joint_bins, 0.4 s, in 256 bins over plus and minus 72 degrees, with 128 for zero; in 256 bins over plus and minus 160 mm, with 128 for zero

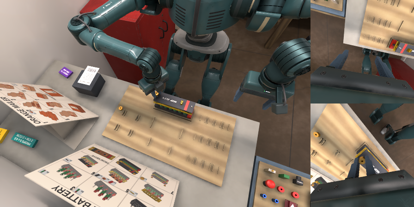R joints 87 33 -91 115 -93 89 -157, 380 -84 125, 0 0 -100, -86 51 0, 18. L joints 132 62 -124 126 -72 83 56, 353 256 213, 0 0 -100, -1 -100 0, 80. Torso joints 397. Base. Camera 663 97 701, -37 -26 -89, -38 92 -11

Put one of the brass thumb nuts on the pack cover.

127 128 127 128 126 127 128 0 128 128 128 128 128 128 128 186 128 128 128 128
